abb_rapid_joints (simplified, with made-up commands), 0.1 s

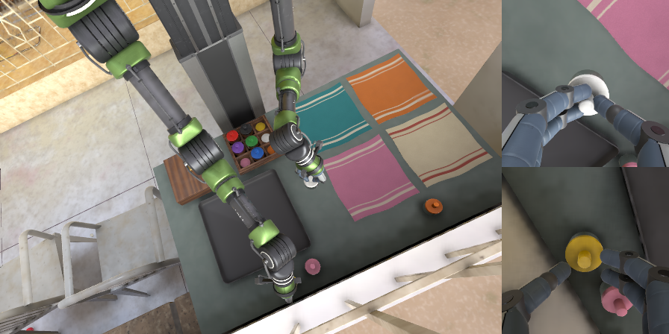R joints -12 36 47 -26 -51 -136, 720 -119 74, 0 0 -100, -94 34 0, 31, tips 0 -24 146, 12 24 147, -12 24 147. L joints -27 -4 112 -34 -85 -125, 455 105 128, 1 1 -100, 84 54 1, 3, tips 0 16 144, 12 -2 146, -12 -7 146. Torso joints 720. Base. Camera 771 -46 1081, -43 -2 -90, 40 90 -20
T_ROB_R: MoveAbsJ [-12.4,35.8,46.9,-26.4,-50.5,-136.4], v10, fine, tool0;
T_ROB_R: g_MoveTo 30.6;
T_ROB_R: Set_thumb [0.0,-24.1,145.8];
T_ROB_R: Set_index [11.5,23.7,146.6];
T_ROB_R: Set_middle [-11.5,23.6,146.8];
T_ROB_L: MoveAbsJ [-26.6,-4.2,111.6,-34.2,-84.9,-124.6], v10, fine, tool0;
T_ROB_L: g_MoveTo 3.4;
T_ROB_L: Set_thumb [0.0,15.6,144.4];
T_ROB_L: Set_index [11.5,-2.5,145.8];
T_ROB_L: Set_middle [-11.5,-7.4,145.9];
Set_torso [719.9];
Set_base [0.0,0.0,0.0];

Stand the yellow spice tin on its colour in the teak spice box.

T_ROB_R: MoveAbsJ [-12.4,37.5,40.3,-28.6,-45.9,-133.3], v300, fine, tool0;
T_ROB_R: g_MoveTo 30.9;
T_ROB_R: Set_index [11.5,24.3,146.5];
T_ROB_R: Set_middle [-11.5,24.1,147.1];
T_ROB_L: MoveAbsJ [-34.6,-10.9,118.1,-35.4,-88.0,-120.2], v400, fine, tool0;
T_ROB_L: g_MoveTo 0.0;
T_ROB_L: Set_thumb [0.0,5.9,140.7];
T_ROB_L: Set_index [11.5,1.9,143.7];
T_ROB_L: Set_middle [-11.5,4.4,140.0];
Set_base [0.1,0.0,0.0];
